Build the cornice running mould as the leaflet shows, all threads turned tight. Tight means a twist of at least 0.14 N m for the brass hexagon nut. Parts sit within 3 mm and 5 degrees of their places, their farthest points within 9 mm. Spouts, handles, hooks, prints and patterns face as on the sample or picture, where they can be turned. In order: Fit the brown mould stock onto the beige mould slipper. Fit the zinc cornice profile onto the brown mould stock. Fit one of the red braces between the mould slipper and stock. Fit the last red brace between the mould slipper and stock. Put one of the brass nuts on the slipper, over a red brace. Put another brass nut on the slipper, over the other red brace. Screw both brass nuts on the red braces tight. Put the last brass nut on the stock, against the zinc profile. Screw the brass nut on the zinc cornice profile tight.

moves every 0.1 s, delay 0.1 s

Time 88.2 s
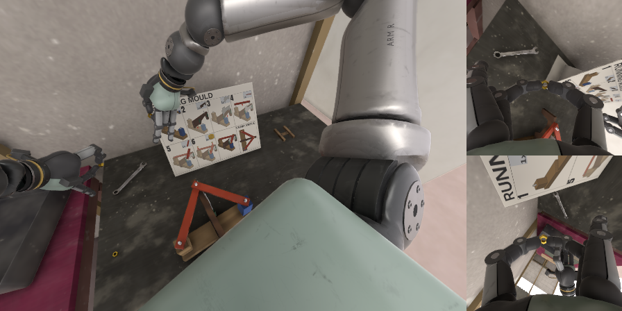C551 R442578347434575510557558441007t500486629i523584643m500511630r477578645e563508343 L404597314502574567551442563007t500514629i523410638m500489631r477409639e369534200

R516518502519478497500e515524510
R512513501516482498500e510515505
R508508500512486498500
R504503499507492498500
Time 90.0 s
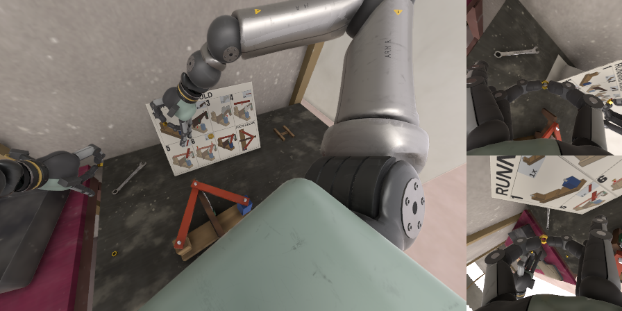C552 R448585347435575509572565477007t500487628i523584643m500511631r477578645e572515343 L404597314502574567551442563007t500514629i523410638m500489631r477409639e372534197

B452482500
R504497498501500501500 L504497497 B445480500
B442479500
B444479499
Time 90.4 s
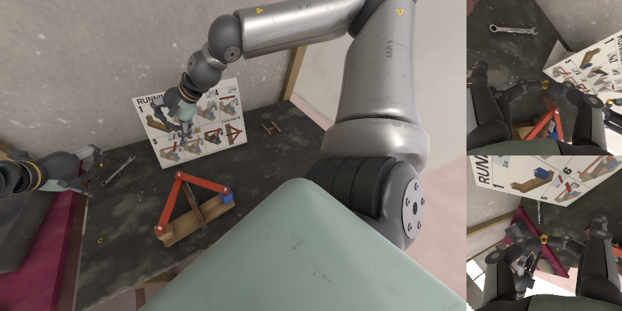C551 R448584347434575510572566478007t500487628i523584643m500511631r477577645e572515343 L403596314502574567551442563007t500514629i523410638m500489631r477409639e371534197

R499501500 B449480499
B457484500
Rt500505497m500491495 B467488500
B479492500
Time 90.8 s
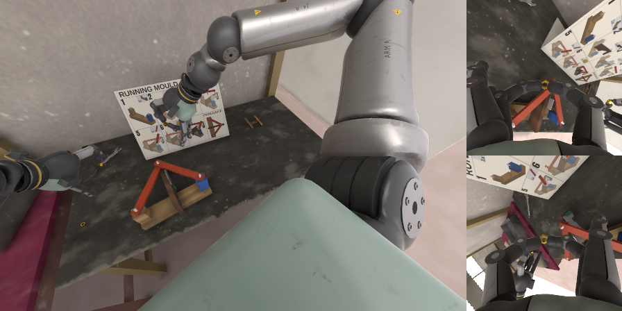C551 R447585348434575510571566478007t500487628i523584643m500511631r477577645e567515346 L403596314501574567551442563007t500514629i523410638m500489631r477409639e367534200

hold
hold
hold
hold
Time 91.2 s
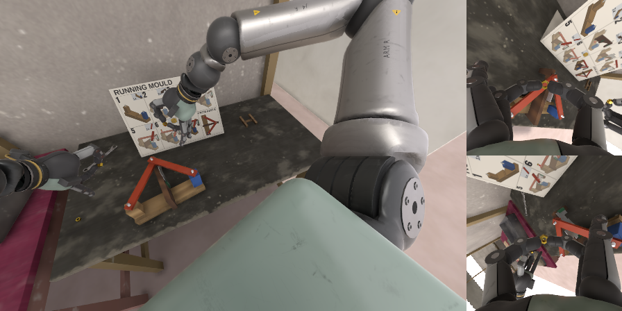C551 R447585348434575510572566477007t500487628i523584643m500511631r477577645e568515346 L403597314502574567551442563007t500514629i523410638m500489631r477409639e368534200

hold
hold
hold
hold
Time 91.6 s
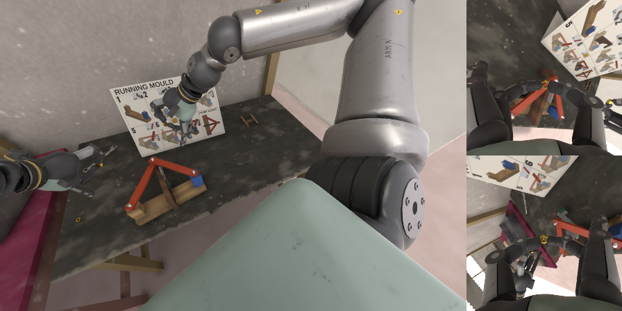C551 R447585347434575510572566478007t500487628i523584643m500511631r477577645e568515345 L403596314502574567551442563007t500514629i523410638m500489631r477409639e368534199

hold
hold
R504502498503496498500 L501499499497496497500
R508505497506492496500 L501498499494491494500
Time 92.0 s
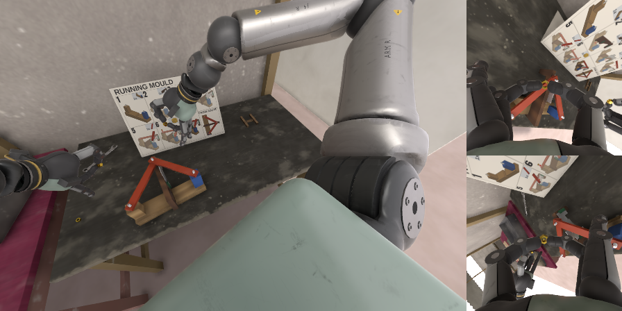C551 R447585347434575510572566478007t500487628i523584643m500511631r477577645e569515345 L403597314502575566550442564007t500514629i523410638m500489631r477409639e369534200

R511510496508488494500 L501498499491486491500
R513513495509486493500e500508504 L502499499489483489500
R516516494510483492500t500504498 L502500499487479488500
R518518493511481491500 L503501498486475487500
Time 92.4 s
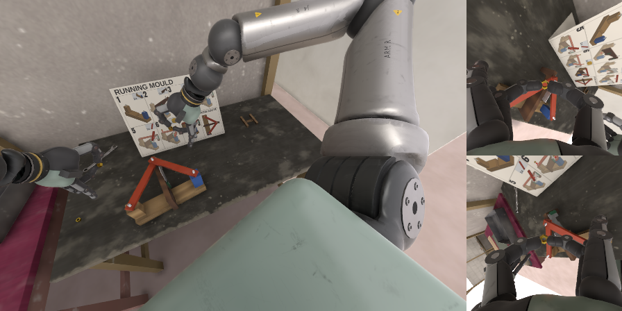C551 R452590346440580508580560500007t500487628i523584643m500511631r477577645e569517346 L403597314500583555526447580007t500514629i523410638m500489631r477409639e371529209

R518518491512479491500 L504501496486472487500m500504498
R518519488512478490500e495502503 L504502494486470488500e512486529
R517518488512477489500e492504504 L505502494487470489500i500501501e515477526
R516517488511475489500 L506503493488469490500t500497498i500502501r500496497e519473524
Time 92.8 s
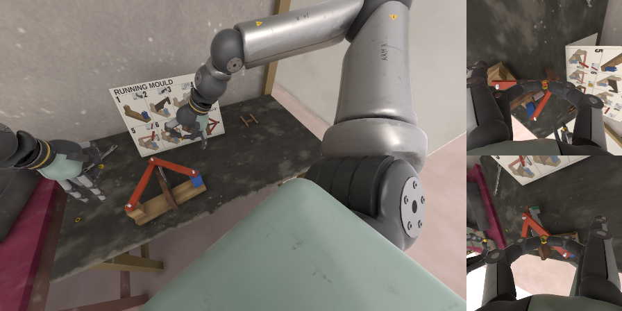C551 R459598342448586505582548531007t500486629i523584643m500511631r477577645e569517346 L404598312497592538487462591007t500514629i523410638m500490631r477409639e374525218

R513516487510475490500 L507504492488468492500t500496498i500503502m500505497r500497498e519475522
R512514486510475490500 L508504491489467492500i500504503m500506497r500498498e519480522
R510512486509474489500 L508505490489466493500i500505503r500499499e518484520
R507510486508474489500 L508506489489465494500i500505503e517486519
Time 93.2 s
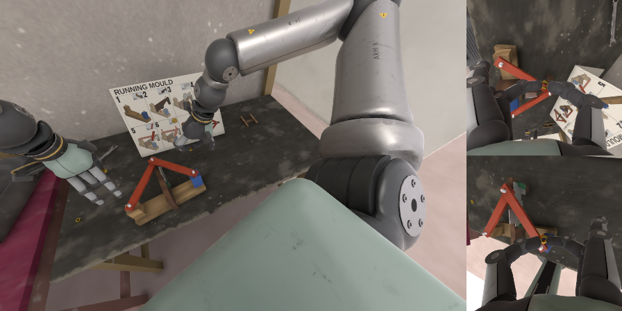C551 R466606336463593502567525570007t500486629i523584643m500511631r477577645e561515347 L407600308496598517436484575007t500514629i523412640m500489631r477408638e384512229

R505509486508474490500 L509507488490465495500r500504503e514491517
R504508485507474490500 L511508487491465495500e512494515
R502507485506474489500 L512510486490464496500e510498514
R500505485505474489500 L512511485490464497500m500505497r500499499e507503514
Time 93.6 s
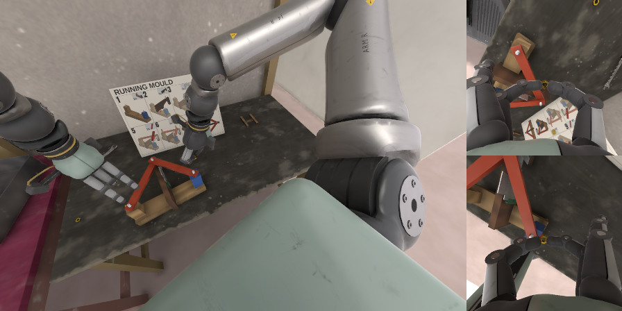C552 R468610331475597500541510591007t500486629i523584643m500511631r477577645e553511346 L411603304498600503408497540007t500514629i523416642m500489631r477410639e388510234

R498504486503475490500 L513514485491465498500t500497498i500499499r500496497e506503512
R497503487503477491500 L513515485491465498500i500498499r500496497e503506510
R496503489502479492500 L512515486492468499500r500500499
R496503491501481493500 L510515488493473499500r500502501
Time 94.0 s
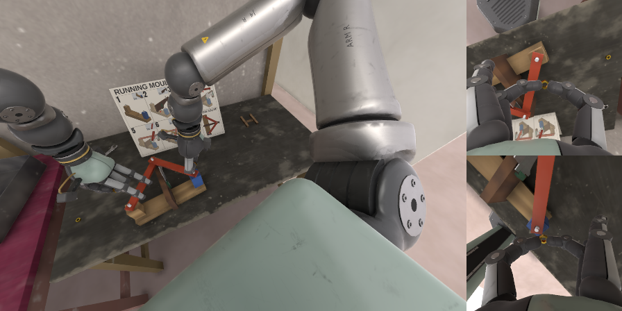C551 R468612325492600500501500600007t500486629i523584643m500511631r477577645e536505343 L417609297505599487402502482007t500514629i523415642m500489631r477408638e390512239

R497504494501485494500 L507516491494479499500r500503502
R498505496501488495500 L505516494496485500500t500496498i500501500r500505503
R499504497 L503509497498492500500
R500501498500498499500 Lt500497499i500498499m500504498r500502501
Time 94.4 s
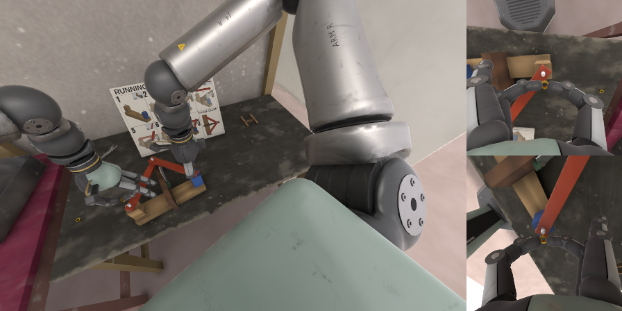C551 R466614323500600500480500598007t500486629i523584643m500511631r477577645e529504341 L420616293509598481411500455007t500514629i523415642m500489631r477412640e388518241

L501499499i500496498r500498499
Li500495497r500496498
hold
hold
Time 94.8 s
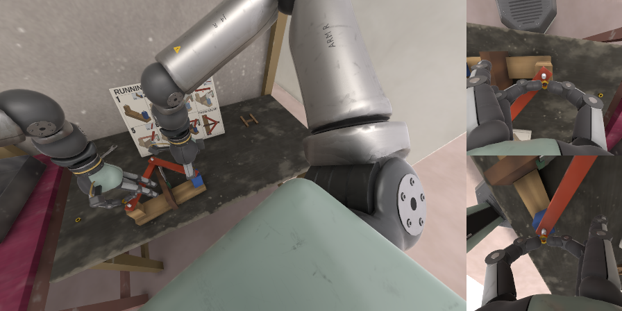C551 R466614323500600500479500598007t500486629i523584643m500511631r477577645e529504341 L420616293510598481411500454007t500514629i523412640m500489631r477412640e388518241

Li500498499r500499499
R500500499
Lt500498498r500498499
R500499499 Li500499499
Li500499499m500503498r500499499
Lm500504498r500496497
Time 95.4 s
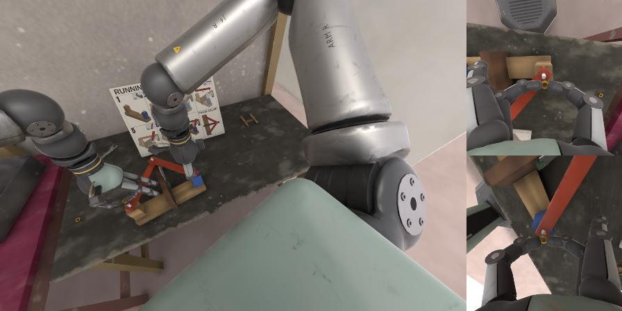C551 R466615323500600500480500598007t500486629i523584643m500511631r477577645e529504341 L420616293510598481411500454007t500514629i523409638m500489631r477408638e388518241

R500500499 L501500499
R500501499 L502501498
R500501499 L503502496t500497499i500501501
R499501499 L503503496
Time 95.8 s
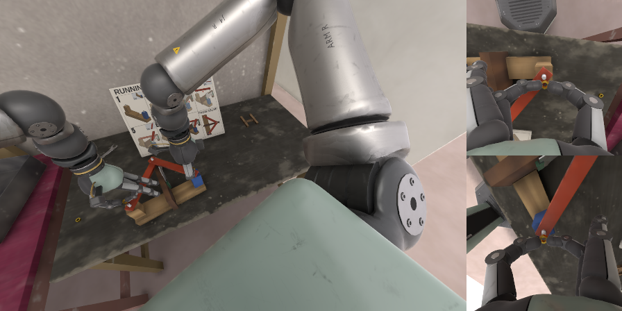C551 R466615323500600500480500598007t500486629i523584643m500511631r477577645e528505341 L421617293510598481411500454007t500514629i523408637m500489631r477405635e388518241

R499502499 L503503497
L503503497
R500502499 L502503497
R501503499 L501503499
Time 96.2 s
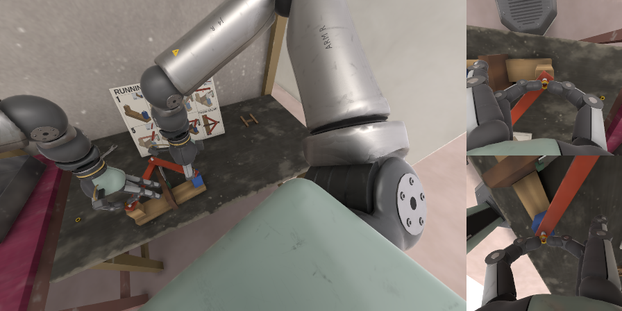C551 R465616323500600500480500598007t500486629i523584643m500511631r477577645e528505341 L422619292510598481411500454007t500514629i523409638m500489631r477404635e388519241

R502504499 L500503500
R502504499 L500503500
R502503499 L500504500
R501503499 L500504499
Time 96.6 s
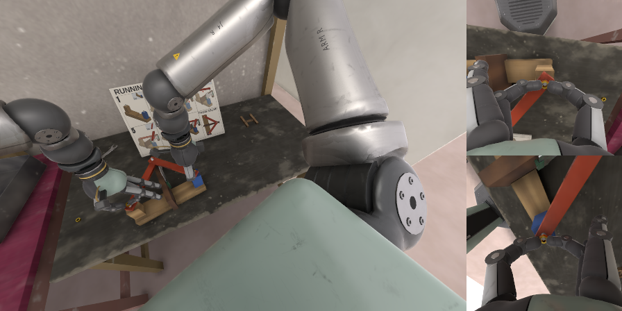C551 R466618323500600500479500598007t500486629i523584643m500511631r477577645e527506342 L421620292510598481411500454007t500514629i523409638m500489631r477404635e387520242

R500502499 L501502499
R500501499
Rt500505498m500490494
Lt500496498i500502501m500505498r500501500
Lt500495497i500505503m500506497r500502502
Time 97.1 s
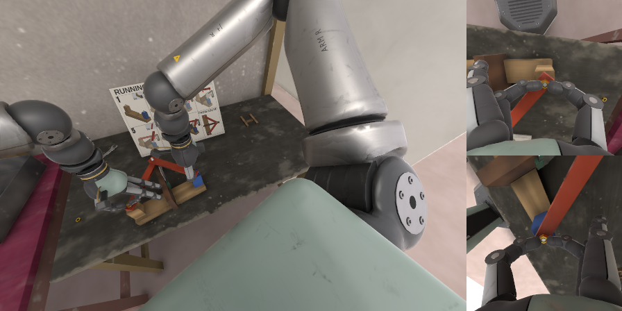C551 R466619323500600500480500598007t500486629i523584643m500511631r477577645e527507342 L421621292510598482411500454007t500514629i523409638m500489631r477405635e387521242

R500501499500503500500 L501501499502503501500i500506504m500508497r500504503
R500500499500507500500 L501501499505507503500i500507504r500503502
R500500499500515500500 L501501498508516503500i500506503m500508496r500503502
R500501499500526501500e500503502 L501501498509526503500e500490493
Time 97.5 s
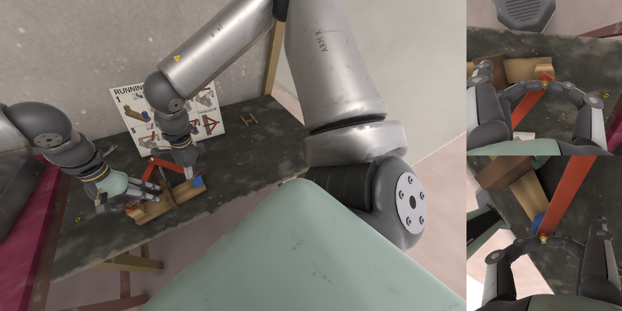C551 R466618323500600500491500600007t500486629i523584643m500511631r477577645e527507343 L421621292505599487406500465007t500514629i523417643m500490631r477410639e386519240

R500501499500537501500 L500501498509537502500i500504502m500507497r500503502
R501500499500546500500 L500501498510546501500i500504502r500503502
R501500499500551500500 L500501498507551499500e498492490
R500501499501554500500 L499501498503554499500
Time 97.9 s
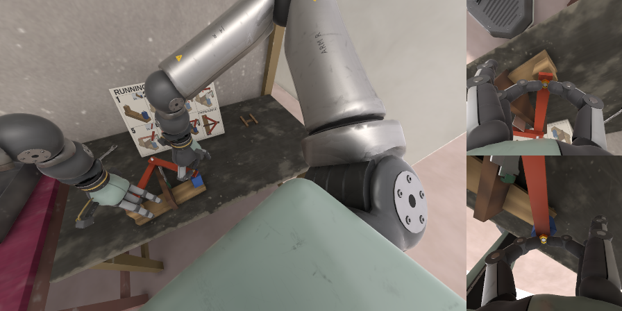C551 R466619323500600500552500585007t500486629i523584643m500511631r477577645e528510344 L421621292500600499404500528007t500514629i523421645m500490631r477412641e386515236

R500500499501555500500 L499501499501555500500
R500500498500556501500e500508504 L499501500500555500500e507491502
R500501498500557501500 L499501500500555500500
R500500498500557500500 L500501500500556501500
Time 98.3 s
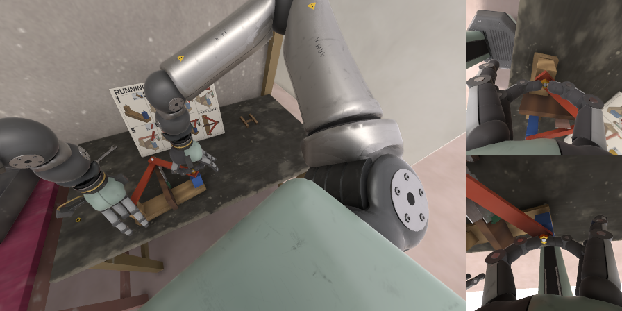C551 R466619323500600500598500519007t500486629i523584643m500511631r477577645e529513346 L420621292500600500453500588007t500514629i523422645m500490631r477413641e388511236

R500500498500557500500e498508504 L500501500500556501500e508491504
R500501498500556500500 L500501500500556500500
R499500498500556501500 L500501501500556500500e503498502
R499500498500556501500 L501501501500555500500
